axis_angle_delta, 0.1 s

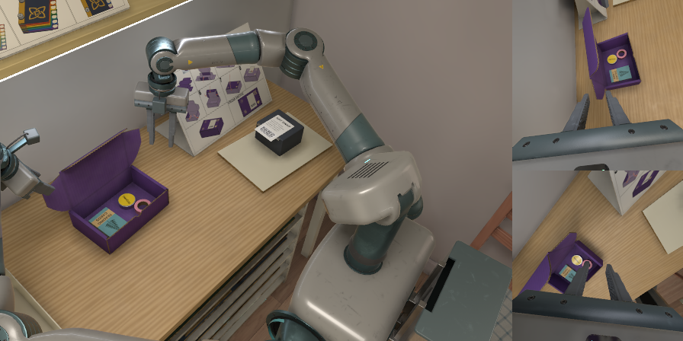R 678 -145 211, 1 8 -100, -85 -53 -5, 40. L 766 165 240, 21 -45 -87, -97 3 -25, 40. Base. Camera 10 509 1097, 33 -60 -73, -81 -57 10

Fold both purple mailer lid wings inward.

right position: 2.0 -1.5 1.4; rotation: 0.09 0.11 -0.99 13.1
left position: 0.7 0.0 -0.6; rotation: 0.78 0.60 0.19 10.5
base: 0.0 0.0 0.0
